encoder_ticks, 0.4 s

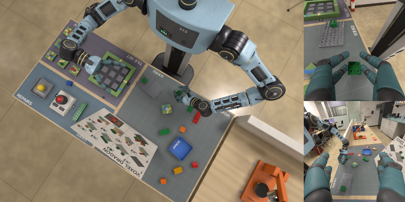R joints 25 44 -8 112 118 -82 45, 419 -123 366, -6 95 -30, 99 2 -11, 112, tips 19 -66 131, 19 66 131, -19 66 131, -19 -66 131. L joints -1 72 -43 119 107 -52 -3, 247 154 55, -21 -74 -64, -96 27 0, 22, tips 19 19 131, 19 -19 131, -19 -21 132, -19 22 132. Torso joints 781. Base. Camera 519 135 1115, -13 -9 -99, -52 85 -1
2334,2548,1953,3317,3393,1110,2556,112,19,-66,131,19,66,131,-19,66,131,-19,-66,131,2039,2864,1556,3397,3264,1458,2015,22,19,19,131,19,-19,131,-19,-21,132,-19,22,132,781,0,0,2048

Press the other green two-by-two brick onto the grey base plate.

2334,2548,1953,3316,3393,1110,2556,112,19,-66,131,19,66,131,-19,66,131,-19,-66,131,2167,2704,1499,3445,3061,1450,2329,23,19,20,131,19,-19,132,-19,-10,128,-19,11,129,781,0,0,2048
